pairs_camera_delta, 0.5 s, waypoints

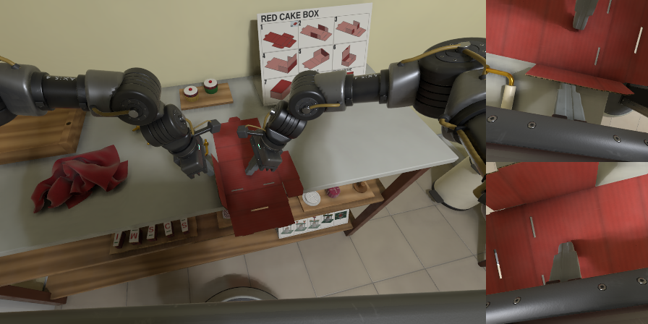R 20 26 685, -41 61 68, -23 -79 57, 0. L -92 25 643, 35 48 80, 22 79 -57, 0. Base. Camera 587, 0 -59 -81

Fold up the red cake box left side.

R: position x=-1 y=+4 z=+6 rotation rx=-0.3 ry=+0.1 rz=-0.1 grip=+1 | L: position x=+36 y=-4 z=+11 rotation rx=+0.0 ry=+0.1 rz=+0.0
